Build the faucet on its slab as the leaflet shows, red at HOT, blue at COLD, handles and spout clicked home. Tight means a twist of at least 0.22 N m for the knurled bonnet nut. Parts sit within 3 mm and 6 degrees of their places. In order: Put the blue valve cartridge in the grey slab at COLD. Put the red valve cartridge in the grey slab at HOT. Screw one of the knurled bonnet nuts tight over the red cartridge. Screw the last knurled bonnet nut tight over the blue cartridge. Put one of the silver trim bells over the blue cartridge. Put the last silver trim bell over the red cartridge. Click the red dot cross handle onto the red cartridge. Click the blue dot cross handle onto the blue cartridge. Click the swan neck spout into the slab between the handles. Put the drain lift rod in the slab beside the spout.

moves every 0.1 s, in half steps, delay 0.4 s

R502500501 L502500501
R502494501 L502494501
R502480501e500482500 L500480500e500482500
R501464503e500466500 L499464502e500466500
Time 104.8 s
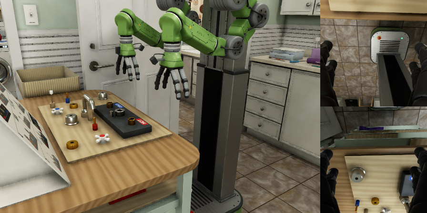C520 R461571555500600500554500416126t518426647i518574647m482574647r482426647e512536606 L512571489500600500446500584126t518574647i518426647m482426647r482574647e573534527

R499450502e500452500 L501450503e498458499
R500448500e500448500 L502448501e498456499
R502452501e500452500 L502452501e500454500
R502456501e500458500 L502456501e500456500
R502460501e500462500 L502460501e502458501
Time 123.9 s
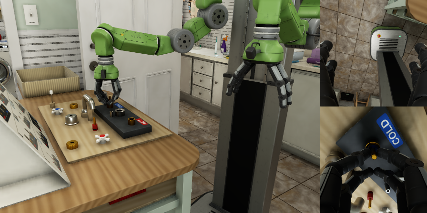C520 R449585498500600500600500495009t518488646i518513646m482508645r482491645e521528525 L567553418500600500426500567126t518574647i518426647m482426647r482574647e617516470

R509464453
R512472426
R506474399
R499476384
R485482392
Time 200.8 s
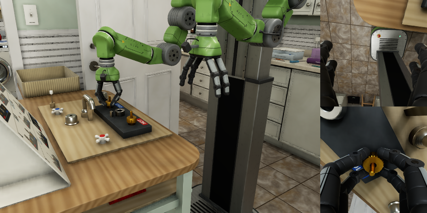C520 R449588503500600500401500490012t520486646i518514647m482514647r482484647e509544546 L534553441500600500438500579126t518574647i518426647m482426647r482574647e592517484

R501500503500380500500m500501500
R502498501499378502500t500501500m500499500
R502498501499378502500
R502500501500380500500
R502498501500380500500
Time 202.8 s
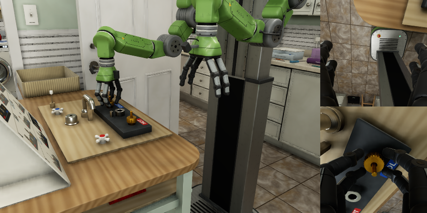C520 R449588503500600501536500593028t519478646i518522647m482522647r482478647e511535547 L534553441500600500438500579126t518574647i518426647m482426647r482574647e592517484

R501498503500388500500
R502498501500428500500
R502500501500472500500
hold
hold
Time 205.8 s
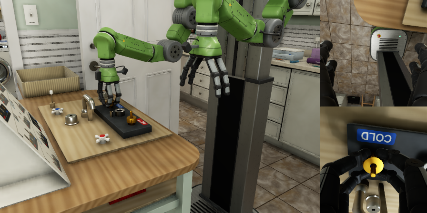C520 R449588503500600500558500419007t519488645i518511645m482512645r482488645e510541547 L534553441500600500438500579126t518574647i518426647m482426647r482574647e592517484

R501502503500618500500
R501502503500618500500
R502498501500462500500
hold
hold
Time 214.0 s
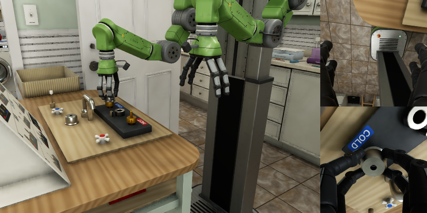C520 R449581503500600500484500401025t519479646i518520646m482521646r482478646e509542546 L534553441500600500438500579126t518574647i518426647m482426647r482574647e592517484

R502510501
R502510501
R502508501
R502508501
R502510501
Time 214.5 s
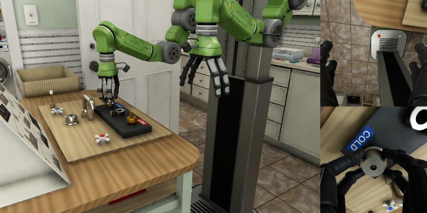C520 R449583503500600500484500401025t519479646i518520646m482521646r482478646e509543546 L534553441500600500438500579126t518574647i518426647m482426647r482574647e592517484

R501510503
R501510503
R502512501
R502508501
hold
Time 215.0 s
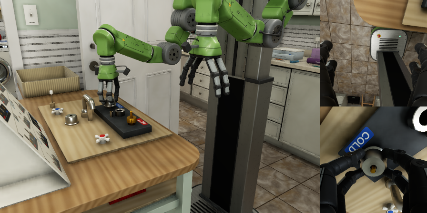C520 R449586503500600500484500401025t519479646i518520646m482521646r482478646e509544546 L534553441500600500438500579126t518574647i518426647m482426647r482574647e592517484

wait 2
Rt500504499i501495499m501493498r501508498
Rt500501499i500498499m500498499r500503499
Rt500499500i500501500m500501500r500499500
R501498503t500498500i500501500m500501500r500499500
Rt500498500i500502500m500502500r500498500
R502494501
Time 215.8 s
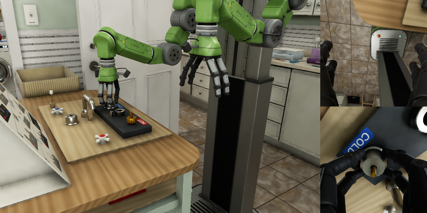C520 R449588503500600500484500401027t519479646i518521646m482522646r482477646e510544547 L534553441500600500438500579126t518574647i518426647m482426647r482574647e592517484

R502480501t500499500
R500462500
R492448493500494500500i500501500
R482440484500488500500t500499500
R465438472500480500500i500502500m500501500
R454440461500474500500t500498500
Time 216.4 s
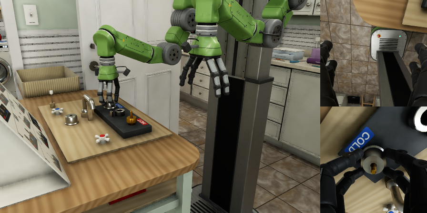C520 R449584503500600500484500401031t519477646i518523646m482524646r482475646e509543546 L534553441500600500438500579126t518574647i518426647m482426647r482574647e592517484

R445456456500468500500t500499501
R440474453500466500500
R432488444499460502500r500499500
R426496437497458501500
R434506446497462501500
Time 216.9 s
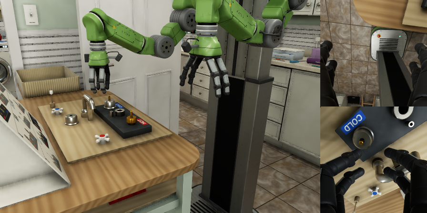C520 R440570494500600500504500400034t519475646i518525646m482525646r482475646e497533537 L534553441500600500438500579126t518574647i518426647m482426647r482574647e592517484

R448518460499470502500
R465540472499478504500
R475556479497486503500
R484558486497490501500
R488548492497494501500
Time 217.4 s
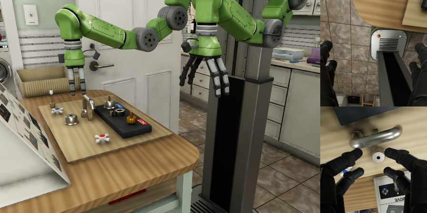C520 R422570480501600501537501407034t519475647i518525646m482525646r482474646e482526525 L534553441500600500438500579126t518574647i518426647m482426647r482574647e592517484

R495528496
hold
R502500501499500502500
hold
R503502503
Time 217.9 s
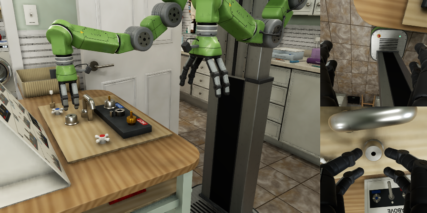C520 R418582476501600500545500411034t519475647i518525646m482525646r482474646e479526523 L534553441500600500438500579126t518574647i518426647m482426647r482574647e592517485

R503520503
R502542501
R502554501
R502552501
R503530503
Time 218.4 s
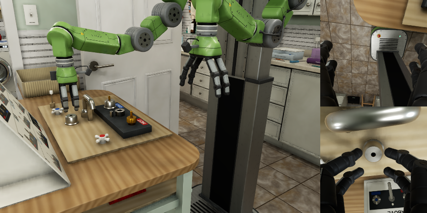C520 R418584476500600500545500411034t519475647i518525646m482525646r482474646e479527523 L534553441500600500438500579126t518574647i518426647m482426647r482574647e592517484

R503508503
hold
R502498501
Rt500503500i500498501m500498501r500502501
Rt500505500i500493501m500493501r500508501
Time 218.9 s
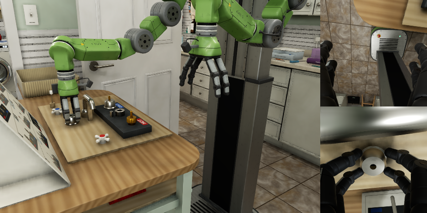C520 R418595476500600500545500411034t519475647i518525646m482525646r482474646e479528523 L534553441500600500438500579126t518574647i518426647m482426647r482574647e592517484

Rt500506500i500490500m500490500r500510500
Rt500503500i500494500m500498500r500506500
Rt500503499i500496498m500495498r500505498
Rt500508497i500490496m500489496r500512496
Rt500512495i500484493m500482493r500518493
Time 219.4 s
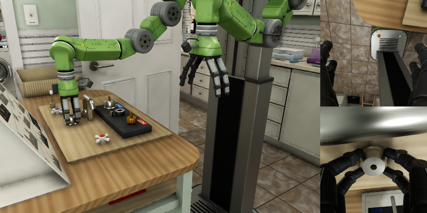C520 R418594476500600500545500411027t519478647i518521647m482522647r482478648e479528523 L534553441500600500438500579126t518574647i518426647m482426647r482574647e592517484

Rt500512495i500482493m500481493r500519493
R502494501i500483494
R504478499t499508497i500487496m500484495r500516494
R511456493t499506498i500489497m500487496r500513495
R523432480500498500500
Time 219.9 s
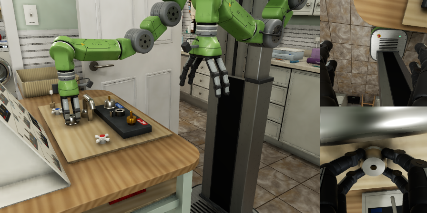C520 R418595476500600500545500411023t519481646i518520646m482521646r482479647e479528523 L534553441500600500438500579126t518574647i518426647m482426647r482574647e592517484

R540418467500496500500t499507498i500488496m500486495r500514495
R552412456500496500500t499509497i500486495m500484494r500516494
R560416453t499510497i500485495m500483494r500518494
R564440454501496498500i500484495m500482494
R569468458
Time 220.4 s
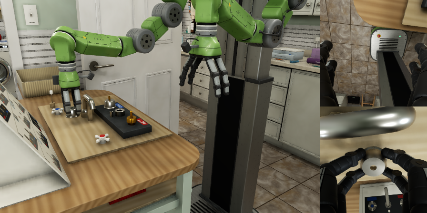C520 R422582472500600500546500411023t519480646i518520646m482521647r482479647e482527522 L534553441500600500438500579126t518574647i518426647m482426647r482574647e592517485

R587490460501494498500
R607502464500494500500r500518493
R623510478500494500500t499509497i500487495m500485495r500516494
R628510494501494498500t499507497i500489496m500487496r500514495
R618508508501494498500t499509497i500487496m500485495r500516495
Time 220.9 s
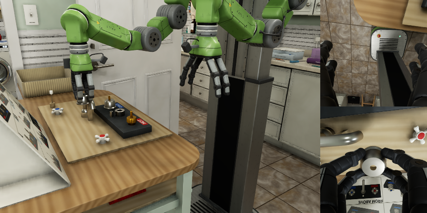C520 R440569460500600500549500413023t519481646i518519646m482521646r482479647e489526517 L534553441500600500438500579126t518574647i518426647m482426647r482574647e592517484

R599508514t499510497i500485495m500483495r500518494
R571516513501496498500t499511496i500485494m500482493e535514527
R546524509e523512520
R522534505e512512515
R508538503t499508497i500487496m500485495r500516495
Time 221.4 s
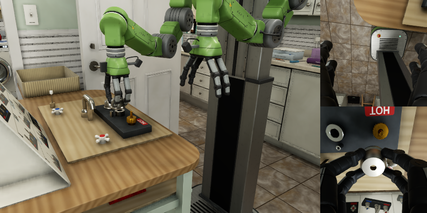C520 R469571458499600500553500415023t519480646i518519646m482521646r482479647e503533521 L534553441500600500438500579126t518574647i518426647m482426647r482574647e592517484

R503526503t499507498i501490497m501488497r501513496
R501508503m501487496r501514495
hold
hold
hold
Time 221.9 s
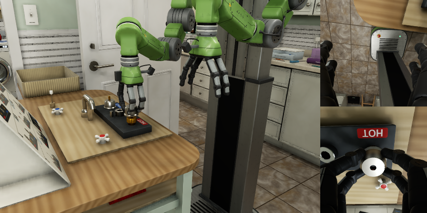C520 R477580460500600501554500416023t519480646i518519646m482521646r482478647e509537527 L534553440500600500438500579126t518574647i518426647m482426647r482574647e592517484

hold
R499498502
hold
R499498502
hold
hold
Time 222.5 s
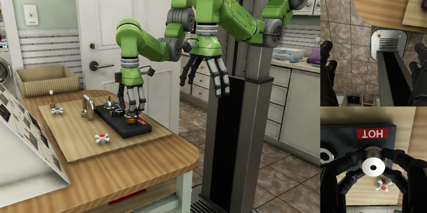C520 R477580460500600500554500416023t519480646i518520646m482521647r482479647e509537527 L534553441500600500438500579126t518574647i518426647m482426647r482574647e592517484

hold
R501500503
R503504503
R503506505
R501506504
R501506503
R502506501
R502506501
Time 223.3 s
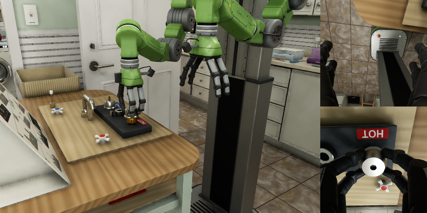C520 R477581460500600500554500416023t519480646i518520646m482521647r482479647e510537527 L534553441500600500438500579126t518574647i518426647m482426647r482574647e592517484

R501508503
R501510503
R501510503
R501510503
R501510503
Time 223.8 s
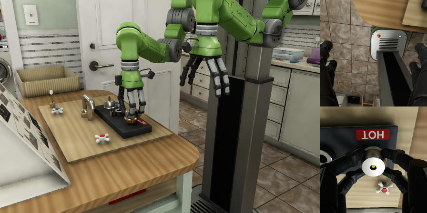C520 R477582460500600500554500416023t519480646i518520646m482521647r482479647e510538527 L534553441500600500438500579126t518574647i518426647m482426647r482574647e592517484

R501510503
R499510502
R499510502
R501510503
R501506503
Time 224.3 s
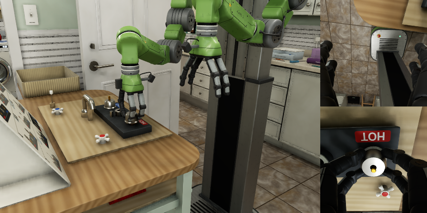C520 R477586460500600500554500416023t519480646i518520646m482521647r482479647e510539528 L534553441500600500438500579126t518574647i518426647m482426647r482574647e592517484

R502502501
hold
Ri501490497m501487496r501513496
hold
Rt500504499i501495498m501493498r501507498
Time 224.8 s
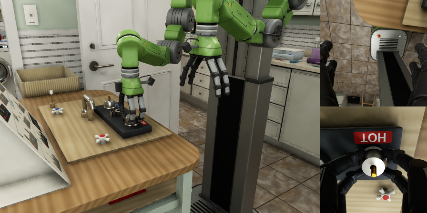C520 R477588460500600500554500416023t519480646i518520646m482521647r482479647e510540528 L534553441500600500438500579126t518574647i518426647m482426647r482574647e592517484

Rt500499500i500499500m500499500r500501500
Ri500501500m500501500r500499500
R501498503t500498500i500501500m500502500r500499500
Rt500498500i500502500m500502500r500498500
Rt500497500i500503500m500502500r500498500
R499486502t500497500i500503500m500503500r500497500
R499466502i500503500m500501500
R495454496499496502500t499499500r500500499
R486454485500490500500
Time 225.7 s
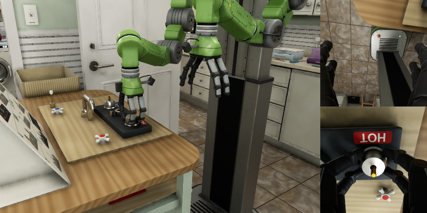C520 R477588460500600500554500416029t519478647i518522647m482524647r482476647e510540528 L534553441500600500438500579126t518574647i518426647m482426647r482574647e592517484

R470468469500478500500r500501500
R453488453500466500500
R437508437500454500500
R426520425500446500500
R431526429497448501500
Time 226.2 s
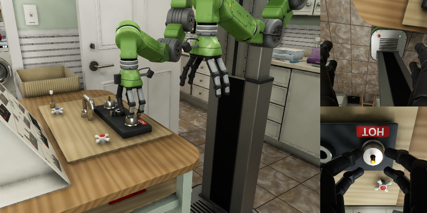C520 R475579458500600500559500419034t519475647i518525647m482526647r482475646e507535523 L534553441500600500438500579126t518574647i518426647m482426647r482574647e592517484

R449524445497460501500
R470518469497476501500
R487508489
hold
hold
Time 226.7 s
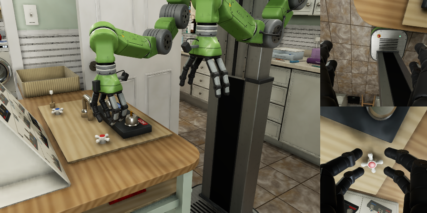C520 R458583440501600501587500450034t518475647i518525647m482526647r482475647e495524506 L534553440500600500438500579126t518574647i518426647m482426647r482574647e592517484

hold
R501518503
R501538503
R501546503
R501540503
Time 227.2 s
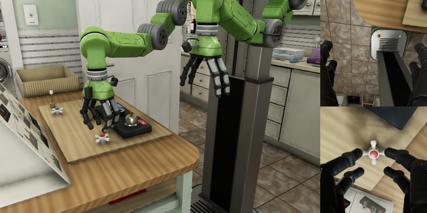C520 R455585438500600501590500456034t518475647i518525647m482526647r482475647e494522504 L534553441500600500438500579126t518574647i518426647m482426647r482574647e592517485

R501524503
hold
hold
R501498503
R501496503t500503500i500497500m500496500r500503500
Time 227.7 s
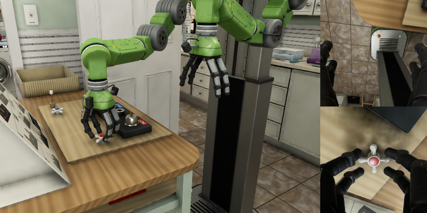C520 R455593438500600501590500456034t518475647i518525647m482526647r482475647e494523504 L534553440500600500438500579126t518574647i518426647m482426647r482574647e592517484

R501480503t500505500i500495500m500494500r500505500
R499462502t500505500i500495500r500505500
R499454502t500505500i500495500m500495500r500505500
R499454502t500503499i500495498m500495498r500505498
R501470503t500507498i500490497m500489497r500510497
Rt500501499i500498499m500497499r500502499
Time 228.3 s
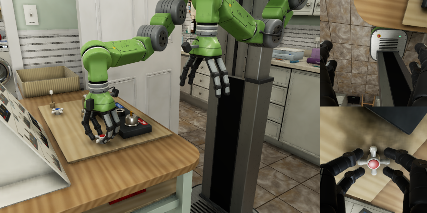C520 R455593438500600500590500456030t518478647i518523647m482523647r482477647e494523505 L534553440500600500438500579126t518574647i518426647m482426647r482574647e592517484

Rt500504499i500494499m500494499r500506499
Rt500497502i500503502m500505502r500496502
Ri500503502
Rt500497501
hold
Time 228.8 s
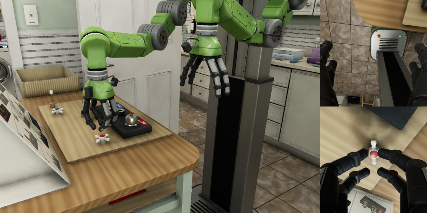C520 R455585438500600500590500456014t518485645i518514645m482513645r482486645e494523505 L534553441500600500438500579126t518574647i518426647m482426647r482574647e592517484

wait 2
R501518503
R501536503
R501546503
R502542501
R501524503
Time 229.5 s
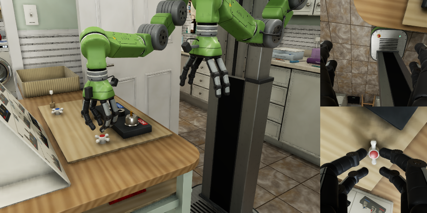C520 R455585438500600500590500456019t518482647i518517647m482517647r482482647e494523505 L534553441500600500438500579126t518574647i518426647m482426647r482574647e592517484

R501508503
hold
hold
hold
hold
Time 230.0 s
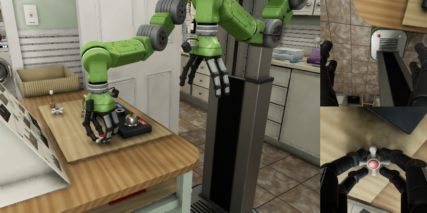C520 R456595438500600501590500456019t518482646i518517647m482517647r482482647e494523504 L534553440500600500438500579126t518574647i518426647m482426647r482574647e592517484

R499478502
R499458502
R501450503
R501456503
R501472503
R501490503
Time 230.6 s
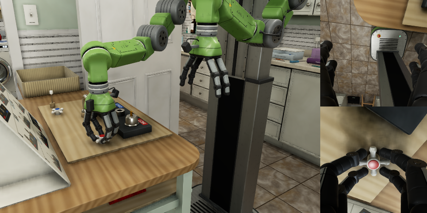C520 R455592437500600500590500456019t518482646i518517647m482517647r482482647e494523504 L534553440500600500438500579126t518574647i518426647m482426647r482574647e592517484

hold
hold
R501518503
R501536503
R503544503
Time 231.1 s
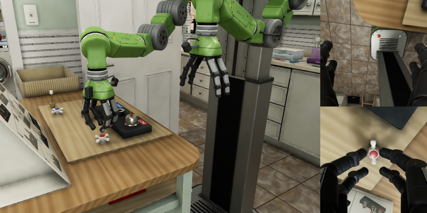C520 R455585438500600500590500456019t518482646i518517647m482517647r482482647e494522505 L534553441500600500438500579126t518574647i518426647m482426647r482574647e592517484

R501540503
R501526503
hold
hold
hold
